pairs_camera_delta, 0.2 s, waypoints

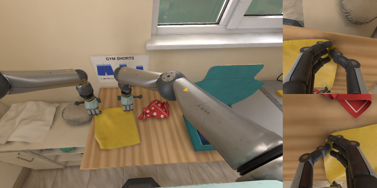R -90 97 811, -1 66 75, 14 74 -65, 1, tips 0 -7 142, 23 4 145, 0 12 147, -23 6 145. L -302 120 790, 0 66 75, -13 -75 65, 2, tips 0 7 143, 23 -3 144, 0 -13 148, -23 -3 144. Base. Camera 715, 0 -66 -75

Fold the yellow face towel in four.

R: position x=+1 y=-8 z=+8 rotation rx=-0.1 ry=+2.7 rz=+2.9 grip=-1 thumb thumb_x=+0 thumb_y=+5 thumb_z=-2 index index_x=+0 index_y=+1 index_z=+0 middle middle_x=+0 middle_y=-8 middle_z=-2 ring ring_x=+0 ring_y=-1 ring_z=+0 | L: position x=-2 y=-17 z=+16 rotation rx=+0.4 ry=+2.0 rz=+2.2 grip=-2 thumb thumb_x=+0 thumb_y=-7 thumb_z=-3 index index_x=+0 index_y=-1 index_z=+0 middle middle_x=+0 middle_y=+10 middle_z=-4 ring ring_x=+0 ring_y=+1 ring_z=-1 | base forward=+0 left=+0 turn_left=+0.0
